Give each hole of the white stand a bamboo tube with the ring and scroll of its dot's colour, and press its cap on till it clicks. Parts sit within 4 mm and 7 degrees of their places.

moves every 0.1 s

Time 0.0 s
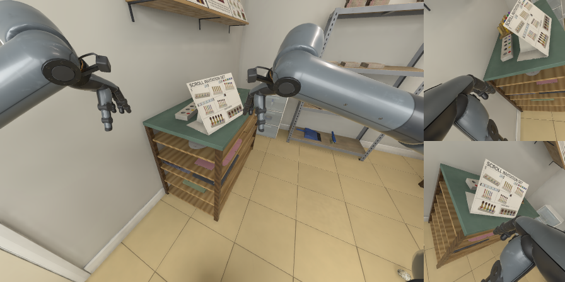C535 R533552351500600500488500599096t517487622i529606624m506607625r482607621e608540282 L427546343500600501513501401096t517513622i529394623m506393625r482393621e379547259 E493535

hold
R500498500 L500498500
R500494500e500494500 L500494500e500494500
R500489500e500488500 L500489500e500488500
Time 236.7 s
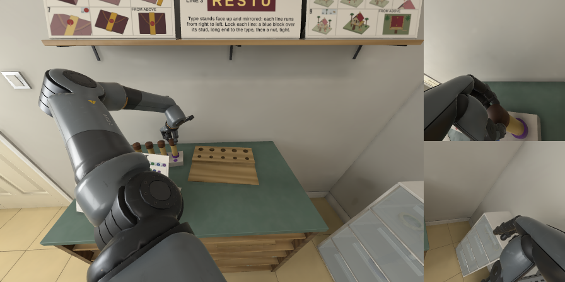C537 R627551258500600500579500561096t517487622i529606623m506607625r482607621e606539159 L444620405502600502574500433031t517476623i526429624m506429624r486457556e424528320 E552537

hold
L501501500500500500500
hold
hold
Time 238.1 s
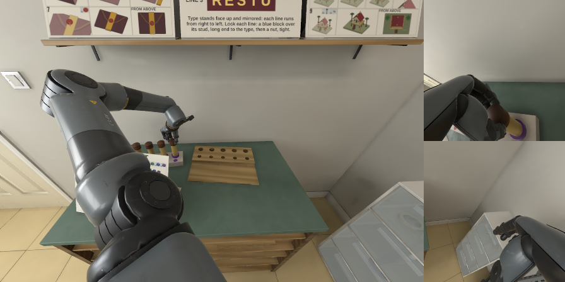C537 R627551258500600500579500561096t517487622i529606623m506607625r482607621e606539158 L444621406502600502575500433032t517477623i526428625m506429624r486457556e424528320 E552537

Lt500501500i500499500m500499500
Lt500501500i500498500m500498500
Lt500501500i500498500m500498500
Lt500502500i500498500m500497500
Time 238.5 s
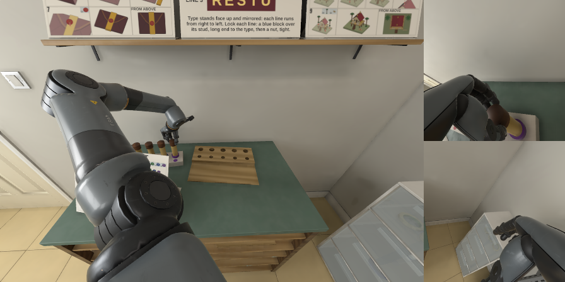C537 R627551258500600500579500561096t517487622i529606623m506607625r482607621e606539158 L444622406502600502575500433037t516479624i526426625m506427625r486457556e424528320 E552537

Lt500507500i501494500m500494500r500501504
L500498500t500506500m500495500r500501505
L500489500t500504500i500498500m500498500r500500506
L499479499t500495500i500504500m500503500r500502507
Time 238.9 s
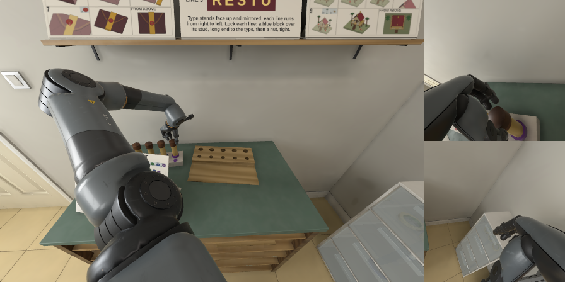C537 R627551258500600500579500561096t517487622i529606623m506607625r482607621e606539158 L444618406502600502575500433047t516485624i526421625m506422625r487458562e424528319 E552537

L489478497t500493500m500505500
L476484496i500505500m500505500r500501504
L466492495t500496500i500505500m500505500
L461498494t500496500i500505500m500505500
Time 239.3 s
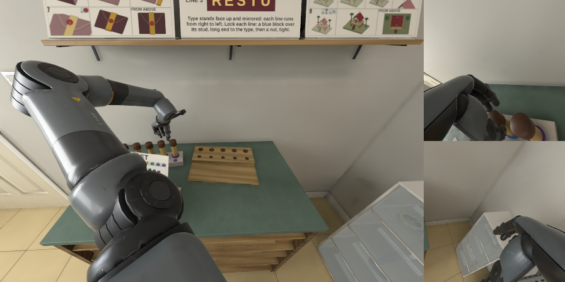C537 R627551258500600500579500561096t517487622i529606623m506607625r482607621e606539159 L433613404501600502574500433033t517478624i526428625m506428625r487460567e421523313 E552537

L459499493i500505500m500505500e491494484
L459499493t500496500i500505500m500505500e491496485
L460499493t500496500i500505500m500505500
L460500493t500496500i500505500m500505500
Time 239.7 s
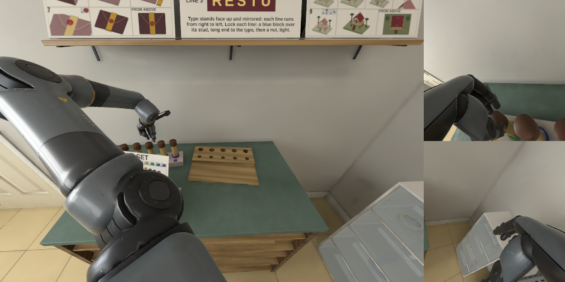C537 R627551258500600500579500561096t517487622i529606623m506607625r482607621e606539159 L415613401501600501574500433023t517473624i525434625m506435625r487460567e418521307 E552537

L459500493t500496500i500505500m500505500
L459500493t500495500i500505500m500505500
L459499493t500495500i500505500m500505500
L460499493t500495500i500505500m500505500
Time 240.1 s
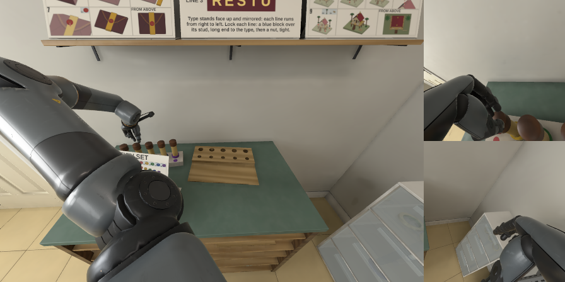C537 R627551258500600500579500561096t517487622i529606623m506607625r482607621e606539158 L397613398501600501574500433011t517468624i525440625m506441625r487460567e416520303 E552537

L460500493500500501500t500495500i499505500m500505500e493506493
L461501493t500495500i499505500m500505500
L468506495t500495500i499506500m500505500
L476512496t500495500m500505500
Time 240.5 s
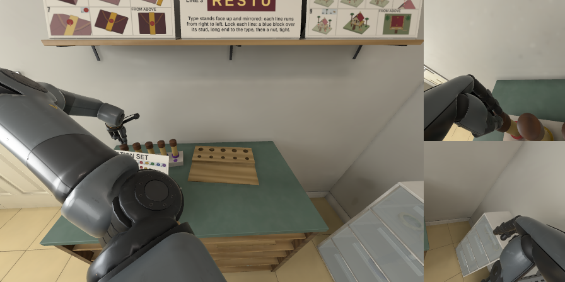C537 R627551258500600500579500561096t517487622i529606623m506607625r482607621e606539159 L381615395501600501574500433000t517462624i524446625m506447625r487460567e413523301 E552537

L488516498500500500500t500495500m500503500
L496517499t501495499i500504499m500503499r500500499
L500517499t502484494i499509497m500507496r500500498
L500522499t503477490i499512495m500510494r500500497
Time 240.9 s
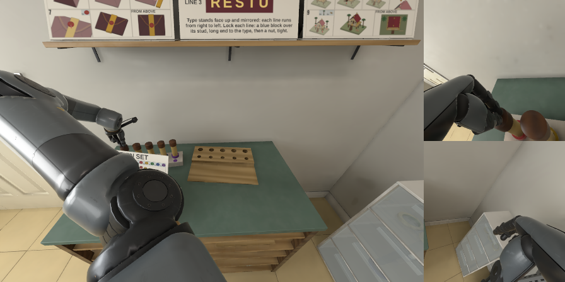C537 R627552259500600501579500561096t517487622i529606623m506607625r482607621e604539160 L378617396501600503575501433000t517459623i524448625m506451623r487459566e412526305 E552537

L498523502t504470485i499516492m500513492r500500497
Lt505469484i499517492r500500497
Lt505469483i499517491m500512492r500500497
Lm500512493r500500497
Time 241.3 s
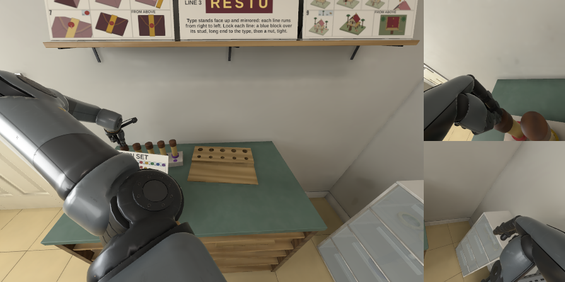C537 R627552259500600501579500561096t517487622i529606623m506607625r482607621e604539160 L378618397501600504575502433000t516457622i524450624m506453622r487459562e412526305 E552537

L499521501r500500497
L499512501r500500497
L501502501
L510492503r500499498
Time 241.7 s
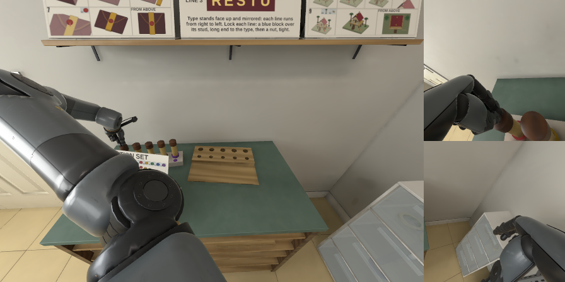C537 R627551258500600500579500561096t517487622i529606623m506607625r482607621e606539158 L380617395501600501574500433000t516456622i524449624m506453622r487459558e413525302 E552537

L521484504
L532485504r500499499
L537494504r500499499e504495503
L528507504r500499499
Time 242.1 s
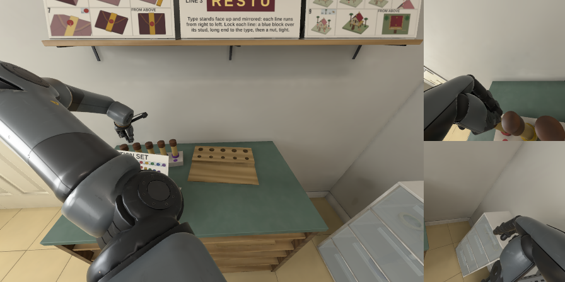C537 R627551259500600500579500561096t517487622i529606623m506607625r482607621e605539159 L393613398501600502574501433000t516456622i524449624m506453623r487458557e414521303 E552537

L515516504r500499499
L505519502
L501516500t505471484i499517492m500511493
L500518497r500499499
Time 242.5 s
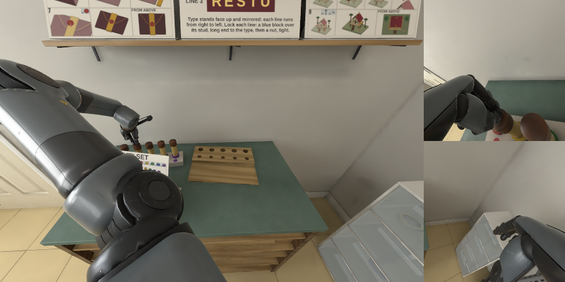C537 R627551259500600501579500561096t517487622i529606623m506607625r482607621e605539160 L395617399501600503575501433000t516456622i524450624m506453623r486457556e415522306 E552537

L499523499
hold
L498524500r500501500
hold
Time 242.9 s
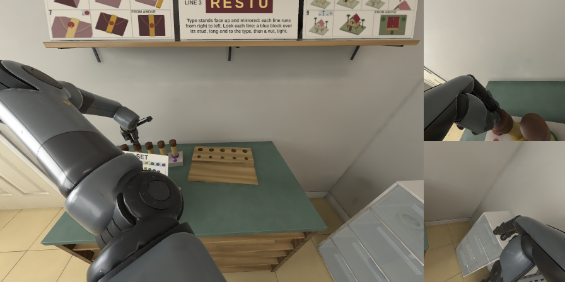C537 R627551259500600501579500561096t517487622i529606623m506607625r482607621e604539160 L395618400501600504575502434000t516456622i524450624m506453623r486457556e415523308 E552537

hold
L499513500
L501503501r500500501
L508494503
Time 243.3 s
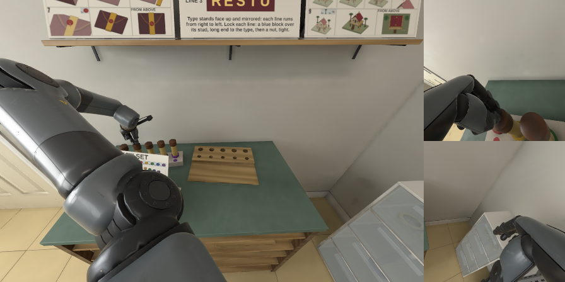C537 R627551258500600500579500561096t517487622i529606623m506607625r482607621e606539158 L396617398501600502574501433000t516456622i524449624m506453623r486457556e416522305 E552537

L518486503
L530486503
L537493503e502500505
L529506503
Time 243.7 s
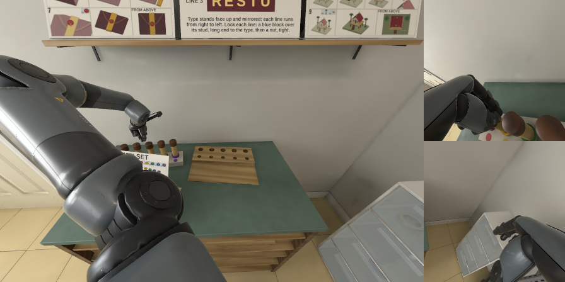C537 R627551258500600500579500561096t517487622i529606623m506607625r482607621e605539159 L409613400501600502574501433000t516456622i524449624m506453623r486457557e416521305 E552537

L516516504
L505518503
L501516500t504478488i499513494m500508495r500499498
L500517497t504477488i499513494
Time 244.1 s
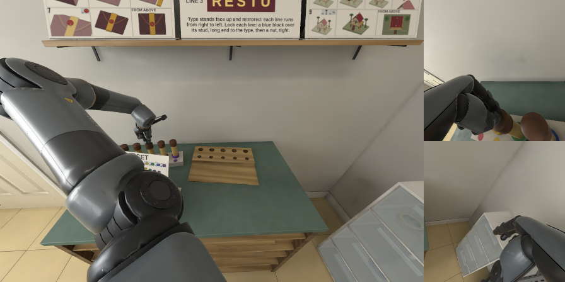C537 R627551259500600501579500561096t517487622i529606623m506607625r482607621e605539159 L412618401501600503575501433000t516456622i524450624m506453623r486457556e418522309 E552537

L500521498t505471484i499516492m500511493r500499499
L499522500
L499522500t506470484i499516492r500500501
Lm500512493
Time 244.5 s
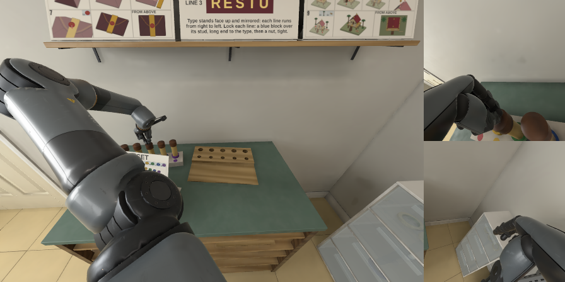C537 R627552259500600501579499561096t517487622i529606623m506607625r482607621e605539160 L411618402501600504575502434000t516456622i524450624m506453622r486456556e418522311 E552537

hold
L500521500
L500512500
L502502500
L509492502
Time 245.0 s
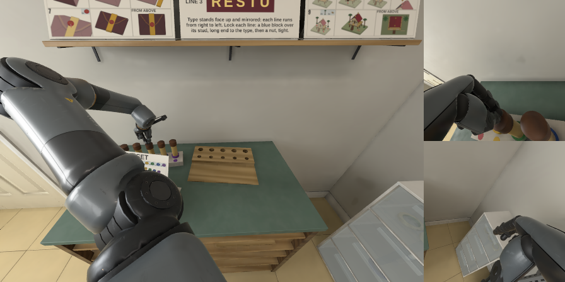C537 R627551258500600500579500561096t517487622i529606623m506607625r482607621e605539159 L412617400501600502574501433000t516456622i524449624m506453623r486456556e418522309 E552537

L519485503
L531486504
L537495504r500501500
L528507504
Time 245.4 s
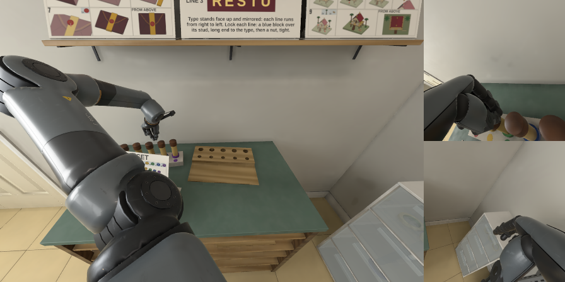C537 R627551258500600500579500561096t517487622i529606623m506607625r482607621e605539159 L424613402501600502574500433000t516455622i524449624m506453623r486457556e419521310 E552537

L514516504
L505518502t505471484m500511493
L500516500t504478488i499513494m500508495r500499498
L500518497
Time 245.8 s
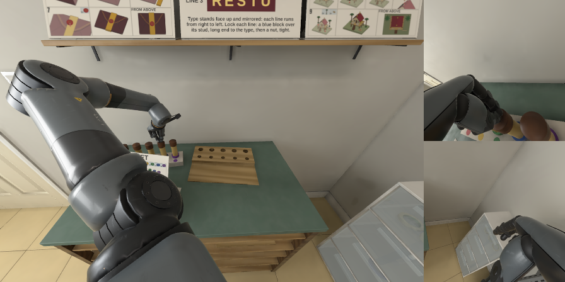C537 R627551258500600500579500561096t517487622i529606623m506607625r482607621e605539159 L428618403501600502575501433000t516456622i524449624m506453623r486457556e421523314 E552537

L500522498t505471484i499516492m500511493r500499500
L499523500r500500501
L499523500
hold
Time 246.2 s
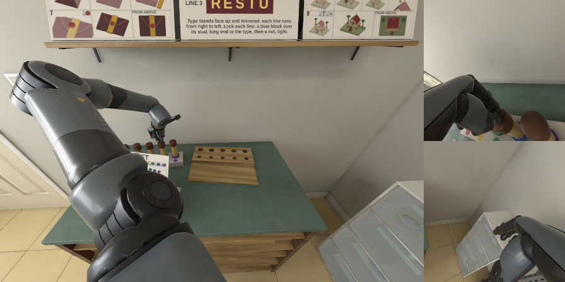C537 R627551259500600501579499561096t517487622i529606623m506607625r482607621e605539160 L428618405501600504575502434000t516456622i524450624m506453622r486457556e421524316 E552537

hold
L500513499e498505501
L501503500
L509493502
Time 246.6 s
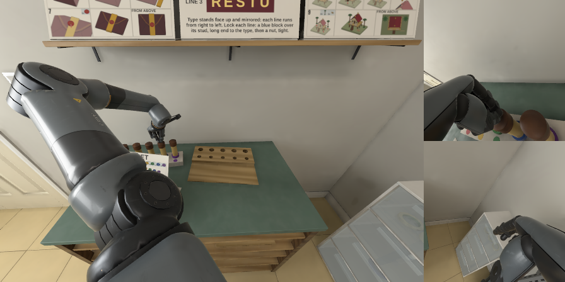C537 R627551258500600500579500561096t517487622i529606623m506607625r482607621e605539159 L428617403501600502575501433000t516456622i524450624m506453622r486457556e420524313 E552537

L519485503r500500501
L530486504i499517492
L537495505
L528507505
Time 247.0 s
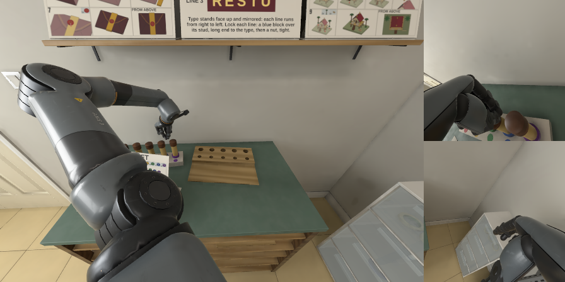C537 R627551258500600500579500561096t517487622i529606623m506607625r482607621e605539159 L440613405501600501574500433000t516455621i524449624m506453622r486457556e422525316 E552537

L515516504
L505518502t505475487i499516493m500510494r500500499
L500516500500500500500t503482491i499511495m500506496r500499498
L499518498t502489495i499506498m500502499
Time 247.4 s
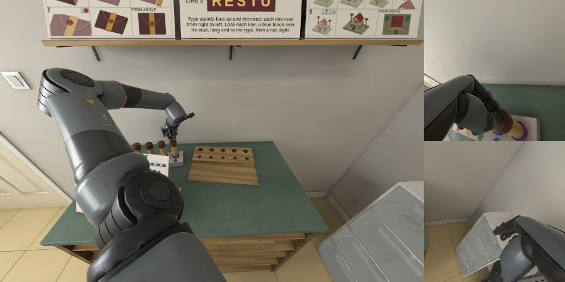C537 R627551258500600500579500561096t517487622i529606623m506607625r482607621e606539159 L444618406501600502575501433000t516456622i524450624m506453622r486456556e424527320 E552537

L499523499t502488495r500499498
L499524500t504476488i499512494m500509495r500501500
Lt505470484i499515492m500512492r500501501
hold
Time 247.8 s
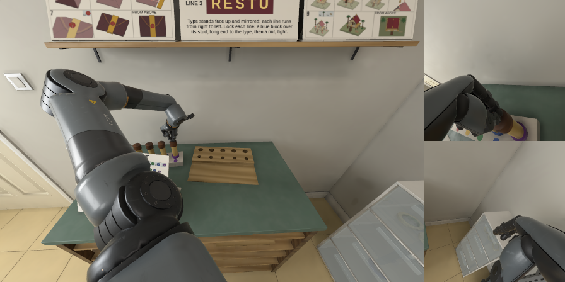C537 R627551259500600501579499561096t517487622i529606623m506607625r482607621e605539160 L444618408501600504575502434000t516456622i524450624m506453622r486457555e424528322 E552537

Lm500511493
L499521499i499516492m500511493
L499511500
L500499500t506471486i499516493
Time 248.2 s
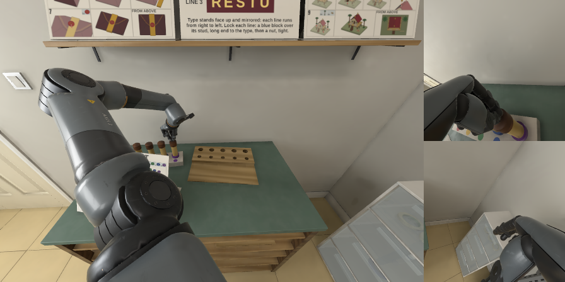C537 R627551259500600501579500561096t517487622i529606623m506607625r482607621e605539159 L444617406501600502575501433000t516456622i524450624m506453622r486457556e424527320 E552537

L503485498t504484493i500506497m500501498r500501503
L508473496t501510501i501487501m500481503r500503506
L516473491t501527503i502477501m500470503r500501506
L521482488t501528503i502478500m500473502r500501506
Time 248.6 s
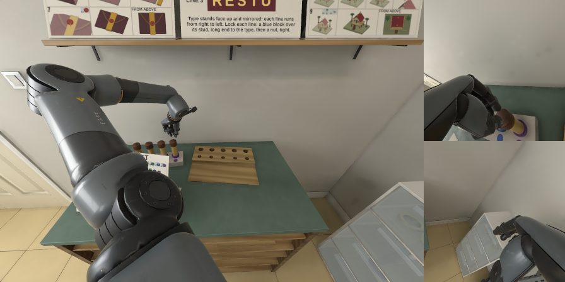C537 R627551258500600500579500561096t517487622i529606623m506607625r482607621e606539159 L449608403501600502574500433021t517469624i525433625m506431625r487459562e423525317 E552537

L524489490t500524501i502482500m500483500r500500506
L525493491i501491499
L525493490m500497500e500505503
L524492489
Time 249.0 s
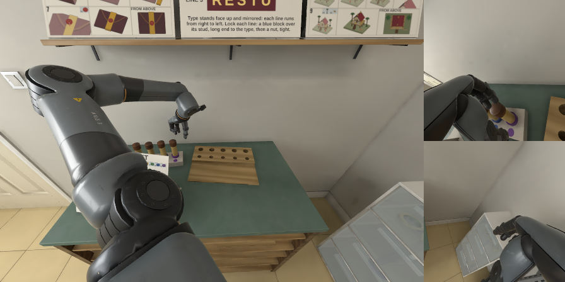C537 R627551258500600500579500561096t517487622i529606623m506607625r482607621e606539158 L460604398501600501574500433049t517486624i527420625m506420625r487460567e423525316 E552537

L521492490
L517494492
L510498496
hold
